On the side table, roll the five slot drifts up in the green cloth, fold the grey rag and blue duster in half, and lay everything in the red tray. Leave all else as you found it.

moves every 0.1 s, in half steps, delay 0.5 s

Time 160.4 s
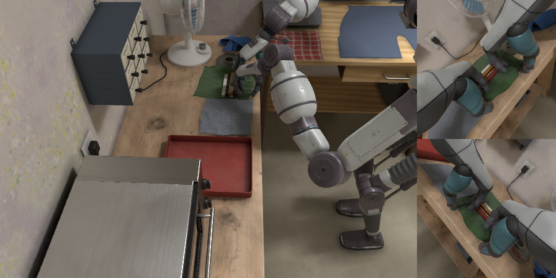C548 R532752578498600499404498471041t522527653i530588655m506589654e638689670 L528752550498600500590502456031t522468653i530416655m506417655e587744437

R491506502i500494500m500495500 L489508501t499492499i500506500m500505500
R489506501m500495500 L489506501t499492499i500506500m500505500
R489506501t499504500i500496500m500495500 L489506501t499492499i500506500m500505500
R491506502t499504500i500495500m500495500 L489506501t500493500i500506500m500505500
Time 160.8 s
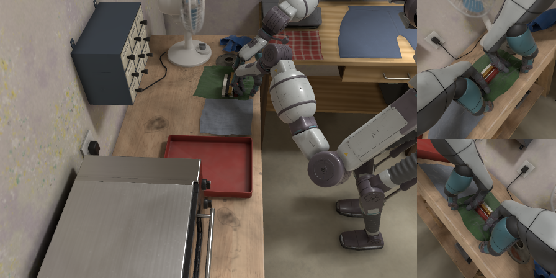C548 R531752578498600499404498471030t522530654i530580655m506582654e637689669 L527752550498600500590502456022t522465654i530424655m506423655e587744437

R491508502t499505500i500495500m500495500 L489506501t500494500i500507500m500506500
R491508504t500506500i500495500m500495500 L491506502t500493500i500507499m500506500
R489506503t500507500i500494500m500495500 L491506502t500492499m500506500
R489508501t499508499i500494500m500495500 Lt500491499m500505499
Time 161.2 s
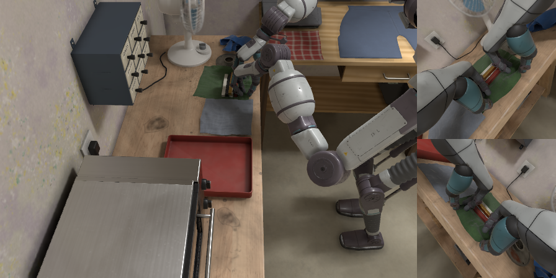C548 R529752578498600499404498470020t522534653i530574655m506576654e636690669 L526752550498600500590502456008t521459654i530431655m506430655e586744438

R491508502t499508499i500494500m500495500 L496508501t500491499
R493506502t499508499i500494499m500495500 Lt500494499m500501500
R491506502t500507500m500495500 Lt501485494i499509496m500504498
Rt500506500m500495500 L496506499t503474489i499516493m500508496
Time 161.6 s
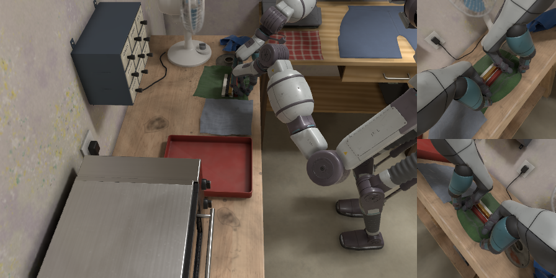C548 R528752578498600499404498471010t522538654i530568655m506570655e635690668 L524752551498600500590502456000t521454654i530438655m506437655e586743438

R496508501t500507500m500497500 Lt504468486i498521491m501510495
Rt500508499
R498508501t500510499 L499506502m501507496
R498506501t500511497i499495498m500498499
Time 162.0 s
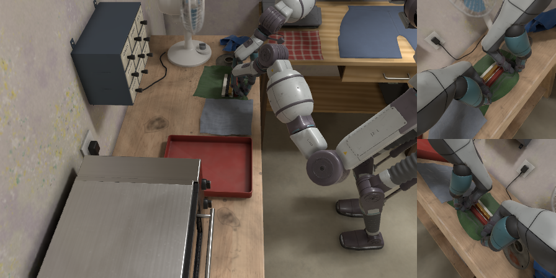C548 R527752578498600499404498471000t521544653i530562655m506564655e635690668 L524752551498600500590502456000t521451655i530438655m506439655e586743438

Rt502521492i499487495m500494497
Rt503531487i498480491m501491495 L498508499
Rt504531486i498478490m501492495
hold
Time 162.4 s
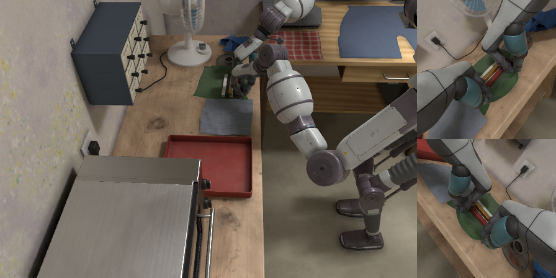C548 R527752578498600499404498471000t521547655i530562655m506560655e634690668 L524753551498600500590502456000t520448653i532440654m506442653e586743438

hold
R498500499 L498504499
R498496501502500499500 L498500499501500498500
R496490501 L496494501501498498500
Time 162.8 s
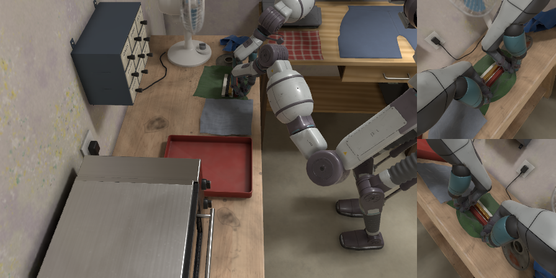C548 R527752578498600499404498471000t520552653i530562655m506557653e634690668 L524753551498600500590502456000t520448653i532440654m506442653e586744438

R496486499501500498500 L496488501501498498500
R494484498501500496500 L496484501499500498500
R494486500 L494484500499500496500
R489488501502500494500 L490486499497500495500
R487490503502500492500 L487488501498500493500
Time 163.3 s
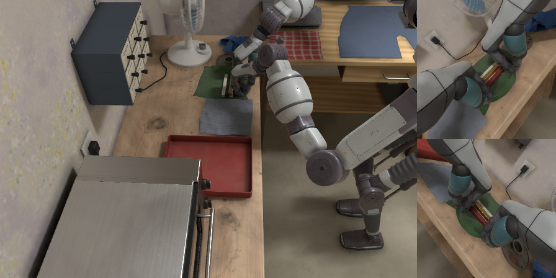C548 R526751578499600500404499470000t520552653i530562655m506557653e634690668 L524752551499600500590501456000t520448653i532440654m506442653e586743438

R485488500502500492500 L485490502498500493500
R486490498504500493500 L485490502496500493500t501500500i498496500m500493501
R486490498504500493500 L487490503496500493500e478476506
R487490501502500494500 L487490501498500493500e473470499
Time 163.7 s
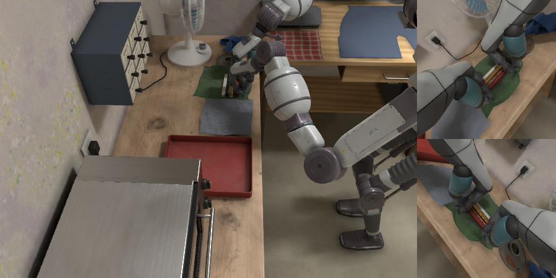C548 R525748578501600501404502470000t520552653i530562655m506557653e631690667 L522749551501600500590498456000t520448653i532440654m506442653e583742440

R489494501502500494500 L488492499497500495500t502491497i499505498m500501500e475472493
R492498500 L492496500t502492497i500505498m500502499e479478494
Lt502498499i500502499m500501500e487486494
R498498501 L498500499501500498500i500501500
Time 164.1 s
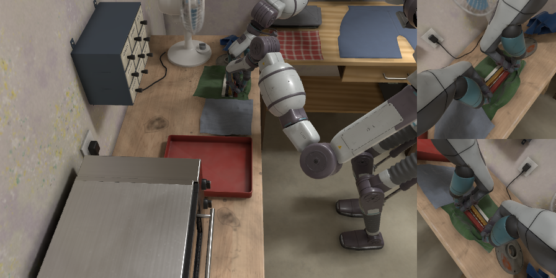C548 R522746578507600503405508470000t520552653i530562655m506557653e626690665 L520747551507600497590493456000t520448653i530436655m506438653e579738443

Li500502500
hold
Li500502499
L502500501t501500500i500499500m500498500
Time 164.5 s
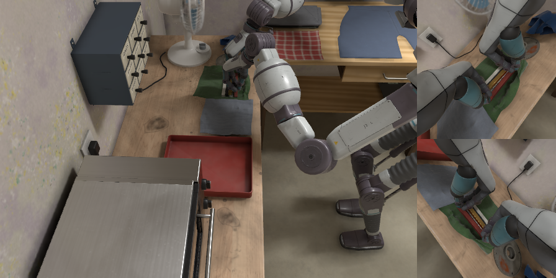C548 R520745578510599503405510470000t520552653i530562655m506557653e624690664 L518746551509600496589490456000t520448652i530435654m506437654e575733442

R498500501500502500500 L502500499499500502500t501509501i500490501m500490501
R494502500 L505500497501500502500t501520501i501481501m500482501
R490502499 L507500496501500502500t501522500i500485499m500486499
R488502499499500502500 L507500496501500504500i500486499m500486499
R488502499 L507500496501500504500t500506500m500492500
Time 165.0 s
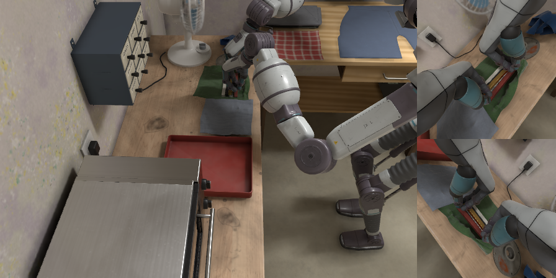C548 R520745579510599504405510470000t520552653i530562655m506557653e624690664 L518746551510599496589489456000t520449653i530435655m506437654e575733442

R490504499 L507502496503500503500
R488502499 L507502496503500503500i499499500
R488502499 L507500496501500504500
R488502499 L507500496501500504500
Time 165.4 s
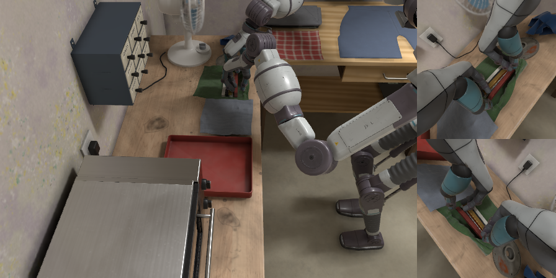C548 R519745579510599503405510471000t520552653i530562655m506557653e623690663 L519745550508600496590491456028t521468653i531419655m506420654e576734440

R488502499 L507500496
R488500499 L507500496501500502500
R488500499t501499500i500502500m500507502 L507500496501500504500
R488502499 L507502496501500504500
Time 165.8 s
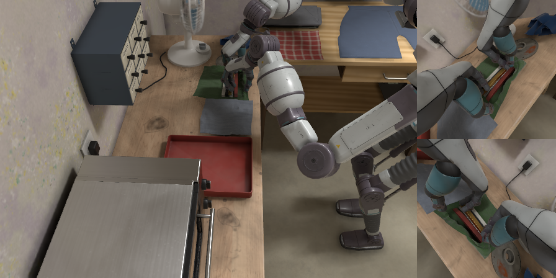C548 R517746579509600503405509471000t520552653i530562655m506557653e622691663 L520746550505600498590494456038t521471653i530413655m506414654e577735438

R490502499t501500500 L507502496501500502500
R492500500t501507498i500495498m500501500 L505500497501500502500
R494500500t502509498i499494498m500498499 L502500499
Rt501505499i500497499m500499500
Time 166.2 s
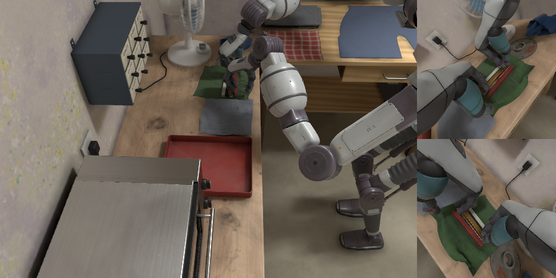C548 R514746578509600503405509471000t520552653i530562655m506557653e620692661 L522745549502600499590497456038t521471654i530413655m506414654e579736436

Rt501501500i500499499m500501500
Rt501500500 L500500500
hold
Rt501501499m500499499
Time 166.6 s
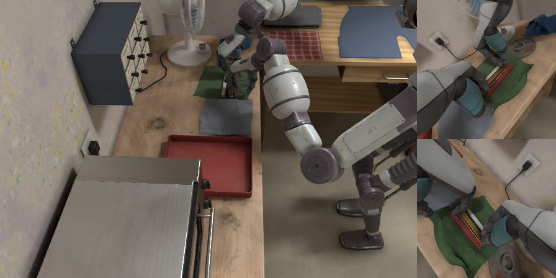C548 R512746578509600503405509471000t520552653i530565655m506564654e618692660 L523746548500600500590500456038t521471654i530413655m506414654e580737435

Rt501502499m500499500
Ri500497500m500499500
Rt501503499i500497499
hold
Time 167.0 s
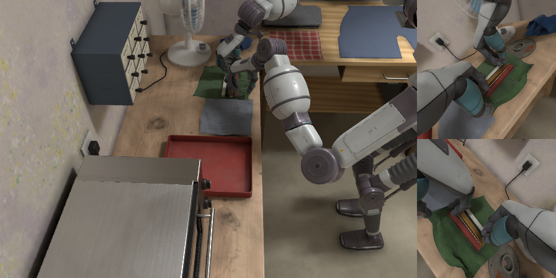C548 R511746578509600503405509471000t520551653i530566655m506564654e618692660 L523746548500600500590500456038t521471654i530413655m506414654e580737435

Rt501502500i499498499
R507498498498502501500t501498500i500502500m500503500 L502498494
R514494495497506503500t501490500i500509500m500510500 L502494486
R523490490498508508500t501484500i500515501m500512500e518492511 L501490473502502501500
R529490485497510510500t501485500i499514500m500515500 L501488465502504501500
R530492481498514508500 L501488459500506500500
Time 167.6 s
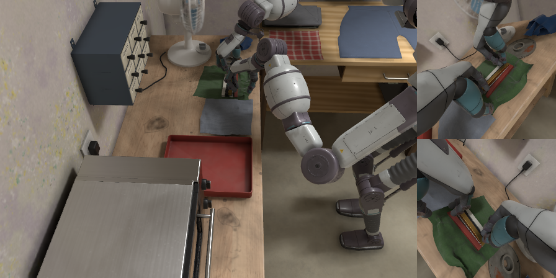C548 R511746578509600503405509471000t520552653i531565655m506564654e618692660 L523746548500600500590500456038t521471654i530413655m506414654e580737435

R527496478498518506500 L503488459500506500500
R525500476498520506500i500501500 L501488459501506498500
R525502476501520504500 L498492460501506498500
R524502473501520504500 L497496458e505488458
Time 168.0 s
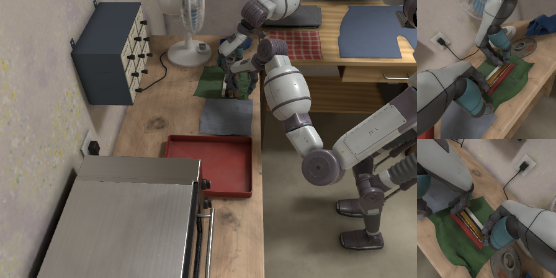C548 R515745577505600501403505475014t521540653i530576655m506574654e622691663 L523744544499600500589501455038t521471654i530413655m506414654e581737430

R524502473501520504500 L499498458500506500500
R524502473500520506500 L497500458498506499500
R523502475500520506500 L497500458500506500500
R521510477499520504500 L496500460500506500500
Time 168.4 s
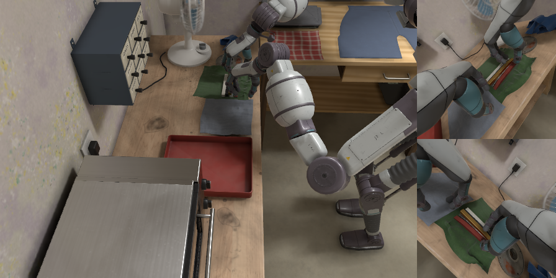C548 R520744572500600499401500489027t522534653i529582655m506582654e624694662 L523742535500600501587500451038t521471654i530413655m506414654e583735422

R516516478501518502500 L497500458501506498500
R511520482501514502500e488518484 L498500462501506498500
R506524487501508502500 L498500468500506500500
R502520494501504502500 L496500476
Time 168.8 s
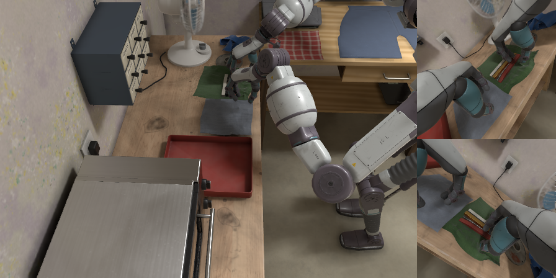C548 R525744567496600500400496504027t522534653i530582655m506582654e622699660 L522741527500600500585500448038t521471654i530413655m506414654e585733413

R501516496500504500500 L498500485500502500500
R499508498 L500500492
hold
hold
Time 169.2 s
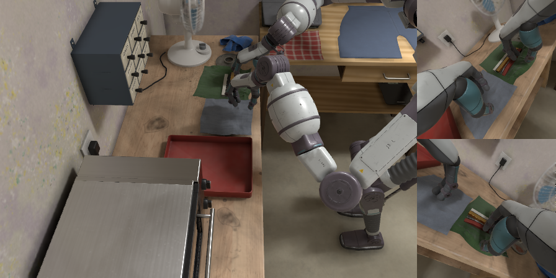C548 R528748563494600500401494516027t522534653i530582655m506582654e620703657 L522742518500600501583500444038t521471654i530413655m506414654e588731405

hold
R498494501501496496500
R495490503500492492500
R491488502500490492500
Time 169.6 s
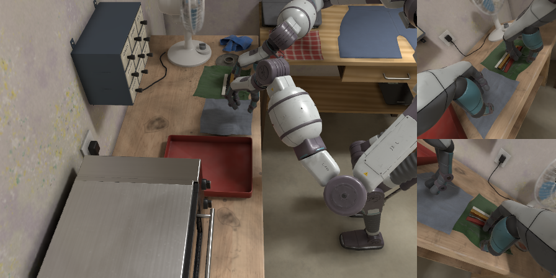C548 R528751562493600500402493518027t522534653i530582655m506582654e620705655 L522741515500600501582501443038t521471654i530413655m506414654e589731403

R489490501500490494500
R487494501499492496500
R487500501499494496500
R492504500
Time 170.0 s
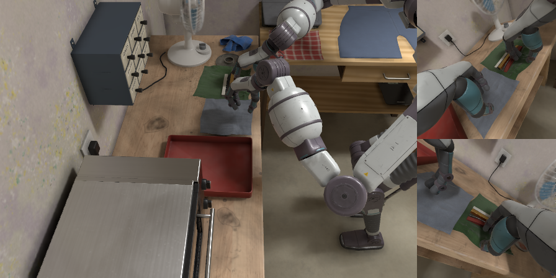C548 R528750562495600501401495516027t522534653i530582655m506582654e619703656 L522741515500600500582501443038t521471654i530413655m506414654e589731403

R496504501
hold
hold
hold
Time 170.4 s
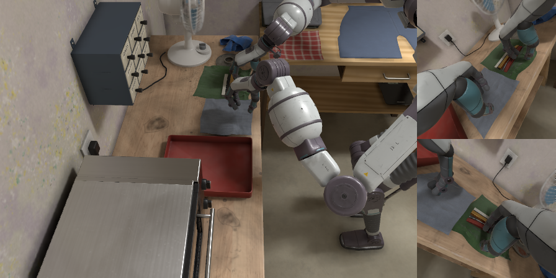C548 R526748562499600500400499509027t522534653i530582655m506582654e618702656 L522741515500600500582501443038t521471654i530413655m506414654e589731403

R500502500
R498504499499500502500
R498504499
hold
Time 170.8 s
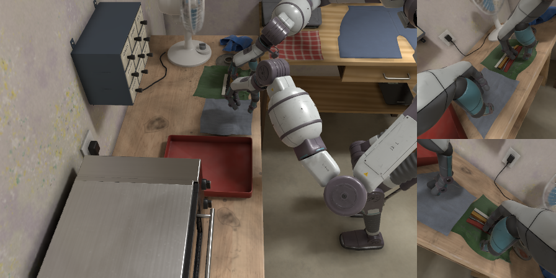C548 R525749562500600500400500509027t522534653i530582655m506582654e618702656 L522741515500600500582501443038t521471654i530413655m506414654e589731403

R500502500
hold
hold
Ri501501500
hold
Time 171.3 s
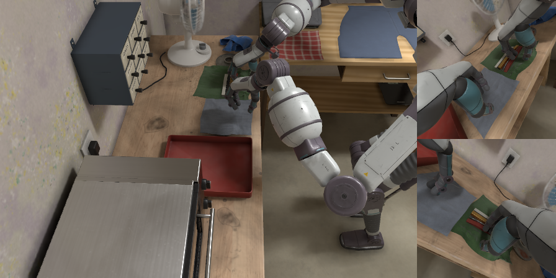C548 R525749562499600500400499509027t522534653i530581655m506582654e618702656 L522741515500600500582501443038t521471654i530413655m506414654e589731403

hold
R502502501i500501500
R504502499
R506500500
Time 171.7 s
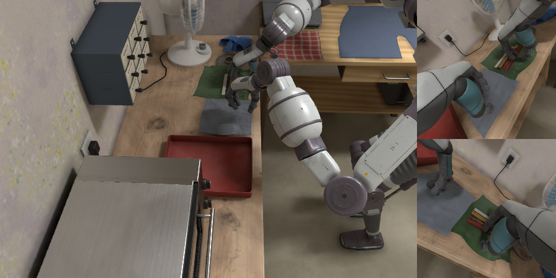C548 R525749562499600500400499509027t522534653i530581655m506582654e618702656 L522741515500600500582501443038t521471654i530413655m506414654e589731403

R509500498
R511500499
R513500499
R513502499
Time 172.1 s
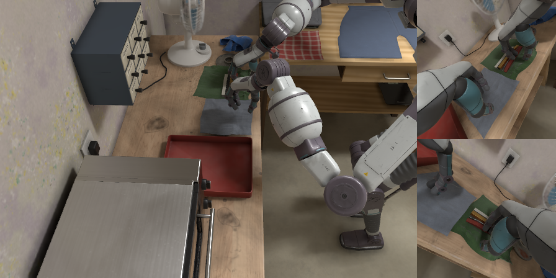C548 R525749562499600500400499509027t522534653i530582654m506582654e618702656 L522741515500600500582501443038t521471654i530413655m506414654e589731403

R513502499
R513502499
R513502499
R513502499
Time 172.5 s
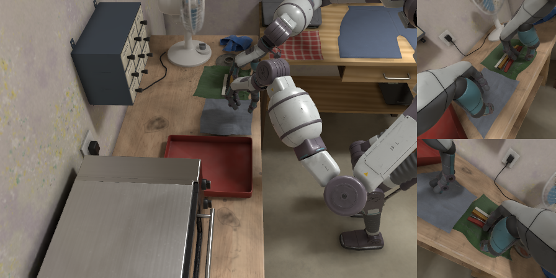C548 R527749562499600500400499509028t522534653i530582654m506582654e619702656 L522742515500600500582501443038t521471654i530413655m506414654e589731403

R513502499
R511500499
R509502498
R506502500
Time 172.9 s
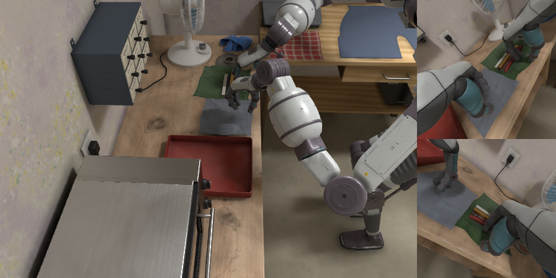C548 R530750562499600500400499509028t522534653i530582654m506582654e621702657 L522741515500600501582501443038t521471654i530413655m506414654e589731403

hold
hold
hold
R494498500499504502500t500502500i500497500m500497500
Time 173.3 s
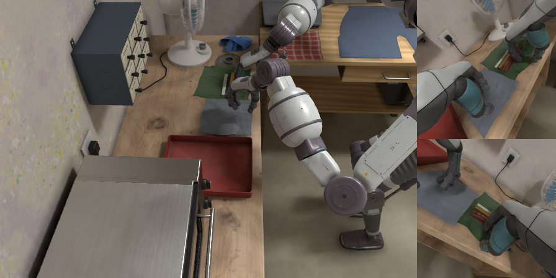C548 R532750561499600500400499509028t522534653i530582654m506582654e622703657 L522741515500600500582501443038t521471654i530413655m506414654e589731403

R487498501500506506500i500499500m500499500
R484500500502508509500t501512497i499493498m500497499
R484502500502508509500t500501500i500498500m500498500
R487504501500506506500t500505499i500496499m500498499
R494506500501504502500t501512497i500491498m500495499
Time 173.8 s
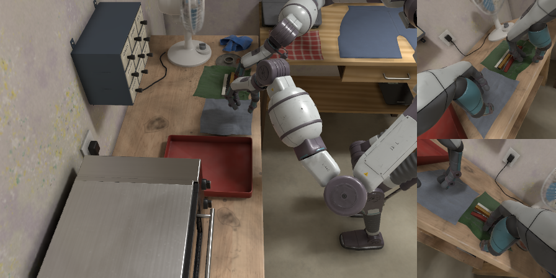C548 R532750562499600500400499510027t522534653i530582655m506582654e622703657 L522741515500600500582501443038t521471654i530413655m506414654e589731403

R498506499t499497501i500502501m500501501
R500506500t500503500i500498500m500498500
Rt499491503i500506502m500502501
hold
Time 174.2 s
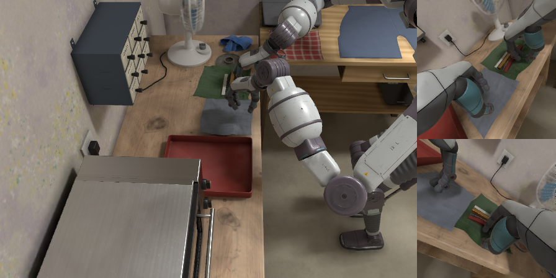C548 R529750562494600501401493515018t522540652i530577654m506579654e621705656 L522742515500600500582501443038t521471654i530413655m506414654e589731403

hold
hold
R500502500t500499500
R500504500499500502500
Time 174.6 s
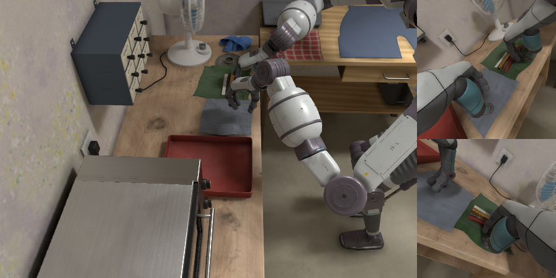C548 R528752562493600501401493516013t522543652i530575654m506577654e621706655 L522741515500600500582501443038t521471654i530413655m506414654e588731403

R498508499
R498508499
hold
R500508500
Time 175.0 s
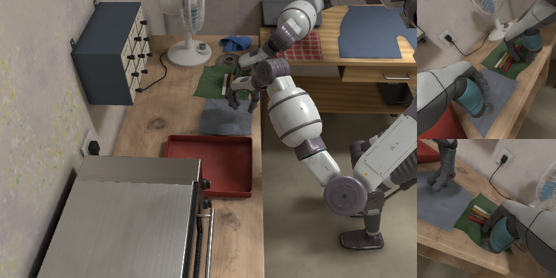C548 R529752562493600501401493516020t521538654i530579655m506578654e621706655 L522741515500600500582501443038t521471654i530413655m506414654e589731403

hold
hold
Rt501499500
hold
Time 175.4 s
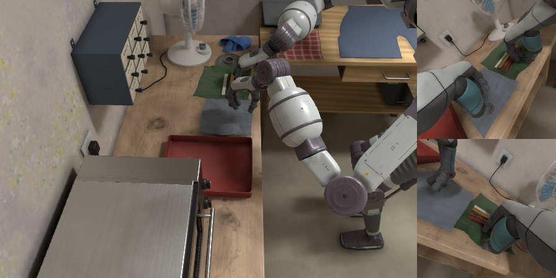C548 R529752562493600501402493516020t521538653i530579655m506578654e621706655 L522741515500600500582501443038t521471654i530413655m506414654e589731403

hold
R498506499t501497500i500502500m500502500
R496506501t501492500i500506500m500506500
Rt501487500i500509500m500509500
R494506500500500500500t501483500i500510500m500511500
Rt501483501
R496506501t501486501i500504500
R494506500500500500500t501489501
R494508500501500498500m500502501
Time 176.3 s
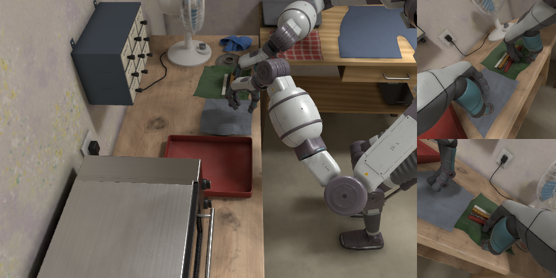C548 R528752562493600501402493516026t521535652i530582655m506582654e621706655 L522741515500600500582501443038t521471654i530413655m506414654e589731403

R496508501
R496508501t500494501m500501500
Rt500496501i500502500
R496508499t500498501
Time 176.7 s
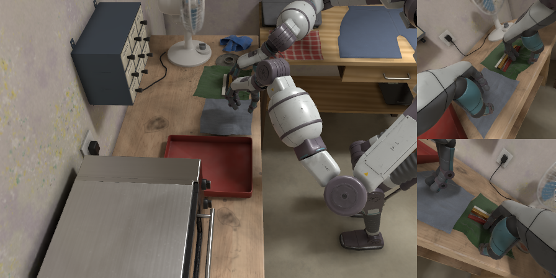C548 R527752562493600501402493516046t522524652i530590655m506591654e620706655 L522741515500600500582501443038t521471654i530413655m506414654e589731403

R498508499500500500500
Rt500500501
Rt500502500m500499500
Rt500503500
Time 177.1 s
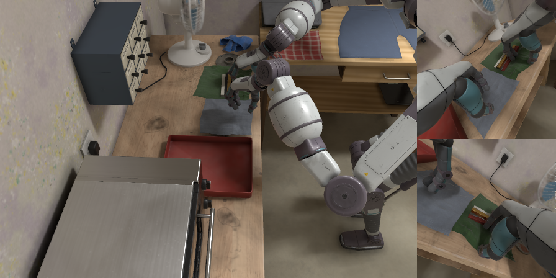C548 R526752562494600501401494516051t522520653i530591655m506591654e620706654 L522741515500600500582501443038t521471654i530413655m506414654e589731403

Rt500503500
R498506499t500504500i500499500
Rt500505500
Rt500505500
Rt500506499
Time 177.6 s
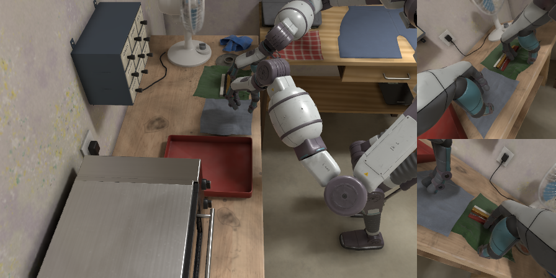C548 R526752562495600501401495516051t522520654i530592655m506591654e619706654 L522741515500600500582501443038t521471654i530413655m506414654e589731403

Rt500506499
Ri500498500m500499500
Rt500505500i500495500m500495500
R498506501500500500500i500495500
Ri500495500m500495500
Rt500505500i500495500m500495500
Rt500505500i500495500m500495500
R498506499500498500500t500506500i500495500m500495500
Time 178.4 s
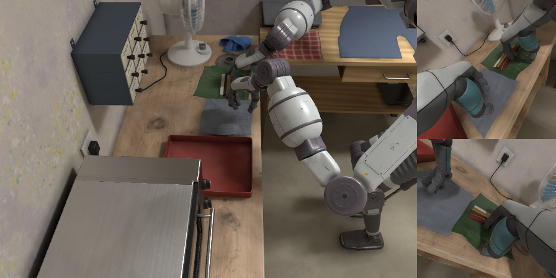C548 R525752562495600501401495516045t521525653i530590655m506590654e619706654 L522741515500600500582501443038t521471654i530413655m506414654e588731403

Rt500506500i500494500m500495500
R496506501500500500500t500506500i500494500m500495500
Rt500507500i500494500m500495500
Rt500507500i500494500m500495500
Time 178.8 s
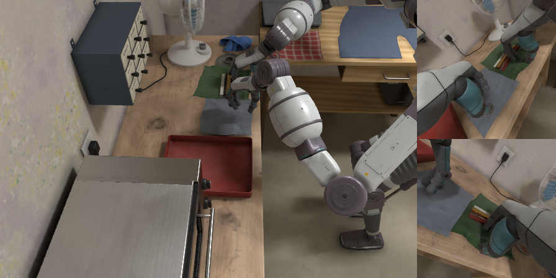C548 R525752562495600501401495516035t521527653i530583655m506583654e619706654 L522741515500600500582501443038t521471654i530413655m506414654e589731403

R498506501500500500500t500508499i500494500m500495500
Rt500508499i500494500m500495500
R496506501500500500500t500508499i500494500m500495500
Ri500494500m500495500
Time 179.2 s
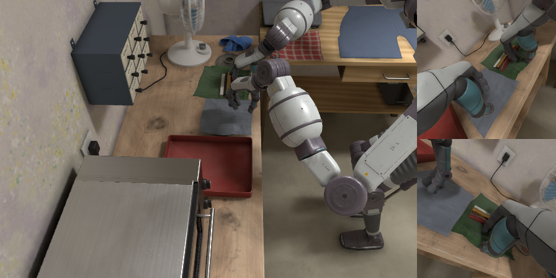C548 R525752562496600500401496515024t521532654i530576655m506577654e619706654 L522741515500600500582501443038t521471654i530413655m506414654e589731403

R498506499t500506500i500493499m500495500
Rt500505500i500494499m500495500
Rt500506500m500495500
Rt500507500m500495500
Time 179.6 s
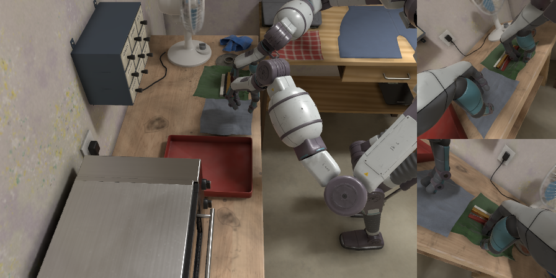C548 R525752562497600500401497515011t521538653i530569655m506571655e619706654 L522741515500600500582501443038t521471654i530413655m506414654e589731403

Rt500508499
Rt501509499
Rt501510499
Rt501510497i500494498m500497499
